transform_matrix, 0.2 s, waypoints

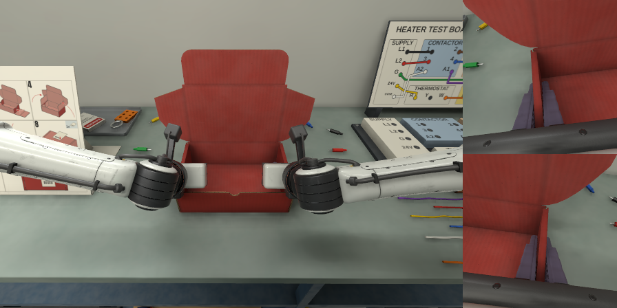R 556 -129 24, 78 0 -62, -1 -100 -1, 11. L 553 116 20, 76 0 -65, 1 -100 1, 10. Base. Head 0 42. Camera 147 0 436, 75 0 -67, 0 -100 0
right matrix: 0.622 -0.009 0.783 0.556 -0.012 -1.000 -0.002 -0.129 0.783 -0.008 -0.622 0.024; gripper: 0.011
left matrix: 0.652 0.006 0.758 0.553 0.009 -1.000 0.000 0.116 0.758 0.006 -0.652 0.020; gripper: 0.010
base: 0.000 0.000 0.000
head: 0.001 0.734

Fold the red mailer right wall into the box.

right matrix: 0.617 -0.009 0.787 0.560 -0.007 -1.000 -0.006 -0.133 0.787 -0.002 -0.617 -0.003; gripper: 0.010
left matrix: 0.618 0.012 0.786 0.557 0.003 -1.000 0.012 0.120 0.786 -0.005 -0.618 -0.002; gripper: 0.009
